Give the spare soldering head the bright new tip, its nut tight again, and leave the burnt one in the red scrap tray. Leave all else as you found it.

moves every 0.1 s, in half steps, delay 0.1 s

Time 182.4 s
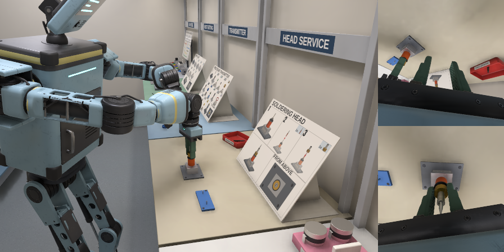C520 R500631502499600499460500592025e447566449 L494614553530589466565507575039e445570642

R500500500500588500500
R500500500500608498500
R500500500498612498500
R500500500498612498500
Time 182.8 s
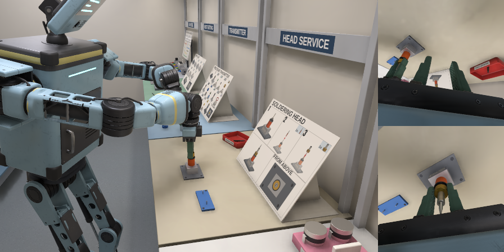C520 R500631503499600500523501597025e446568449 L494614553530589466565507575039e445570642

R500500498500612498500
R500500498500612500500
R500500498500614500500
R500500498498614498500e498514502
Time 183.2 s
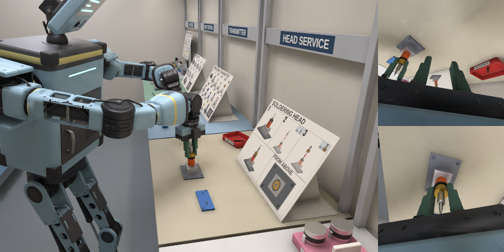C520 R500631503499600500587501549025e446569450 L494614553530589466565507575039e445570642

R498500498498612500500
R498500498498612500500
R498498498500612498500
R498498498500612498500
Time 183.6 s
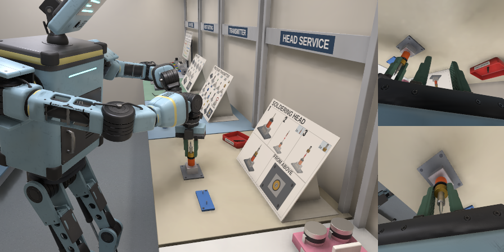C520 R500631503499600499595501468025e446571450 L494614553530589466565507575039e445570642

R496498497500612500500
R496498497498612500500
R496498497498612500500
R496498499498612500500e495518505
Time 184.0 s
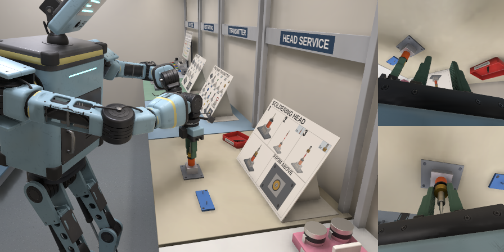C520 R500631503499600500540500408025e445573450 L494614553530589466565507575039e445570642

R496498499498612500500
R496498499498612500500
R496498499498612500500
R496498501498612498500
